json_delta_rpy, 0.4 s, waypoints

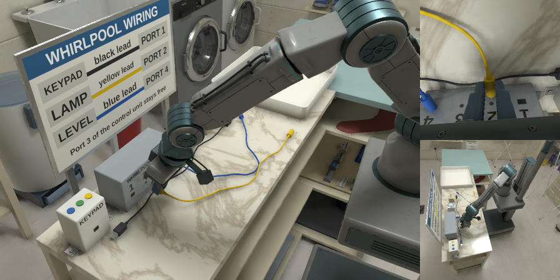R 575 335 50, 38 -4 -92, 7 100 -1, 13. Base. Camera 173 844 665, 37 -71 -60, -89 -46 0

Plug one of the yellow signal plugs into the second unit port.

{"arm": {"position": {"x": 11.0, "y": -2.5, "z": 0.1}, "rotation": {"roll": 0.4, "pitch": 6.2, "yaw": -0.7}, "grip": 0.00}, "base": {"forward": -0.1, "left": 0.0, "turn_left": 0.0}}
